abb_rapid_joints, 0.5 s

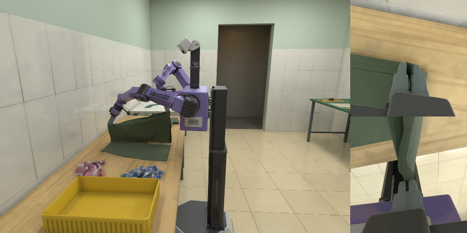R joints 144 32 67 130 -7 -90 100, 245 -63 278, -26 -2 -96, 6 -100 0, 3. L joints 107 -12 51 48 -57 -67 82, 680 -57 171, 50 4 -87, 7 -100 0, 8. Torso joints 729. Base. Camera -32 1480 616, 14 -96 -24, -99 -14 -1
T_ROB_R: MoveAbsJ [143.7,31.8,67.3,130.4,-6.7,-89.5,100.4], vmax, fine, tool0;
T_ROB_R: g_MoveTo 2.7;
T_ROB_L: MoveAbsJ [107.3,-12.2,51.2,48.3,-57.1,-66.9,82.1], vmax, fine, tool0;
T_ROB_L: g_MoveTo 8.3;
Set_torso [729.1];
Set_base [0.0,0.0,0.0];

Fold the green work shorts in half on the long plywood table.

T_ROB_R: MoveAbsJ [136.7,9.9,71.1,118.4,-11.1,-77.8,102.2], vmax, fine, tool0;
T_ROB_R: g_MoveTo 4.4;
T_ROB_L: MoveAbsJ [111.2,-2.5,47.7,63.1,-62.5,-59.4,84.3], vmax, fine, tool0;
T_ROB_L: g_MoveTo 6.2;
